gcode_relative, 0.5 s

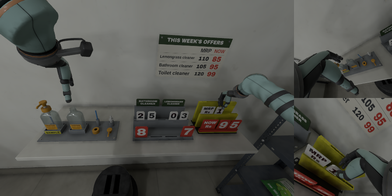R 398 -670 157, -2 2 -100, 86 -51 -2, 15, tips 12 26 104, 18 54 105, 4 53 105. L 498 9 338, 0 0 -100, -100 0 0, 81, tips 13 10 103, 18 -89 104, 3 -90 105. Base. Camera 142 -46 505, 74 -42 -53, -46 -88 6

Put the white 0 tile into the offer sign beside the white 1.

T1 G91 G1 X28.5 Y66.7 Z19.9 A-0.2 B-0.3 C2.2 S22.2
T1 M100 (thumb) 0.1 -3.6 0.0
T1 M100 (index) 0.0 3.0 -0.1
T1 M100 (middle) 0.3 4.2 0.0
